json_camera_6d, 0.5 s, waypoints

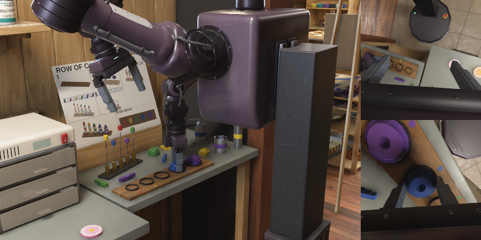R -12 161 1617, 2 96 30, 27 28 -92, 52. L -139 -61 1182, 38 87 32, -54 49 -69, 110. Base. Camera 654, -1 -96 -29
{"right": {"position": [-0.012, 0.161, 1.617], "rotation": [0.963, -0.095, 0.253, 0.270, 0.280, -0.921], "gripper": 0.052}, "left": {"position": [-0.139, -0.061, 1.182], "rotation": [0.753, -0.087, -0.653, -0.539, 0.487, -0.687], "gripper": 0.110}, "base": [0.000, 0.000, 0.000]}

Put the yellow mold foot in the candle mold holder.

{"right": {"position": [-0.011, 0.162, 1.618], "rotation": [0.963, -0.098, 0.251, 0.269, 0.278, -0.922], "gripper": 0.065}, "left": {"position": [-0.140, -0.061, 1.183], "rotation": [0.752, -0.078, -0.654, -0.544, 0.486, -0.684], "gripper": 0.110}, "base": [0.000, 0.000, 0.000]}
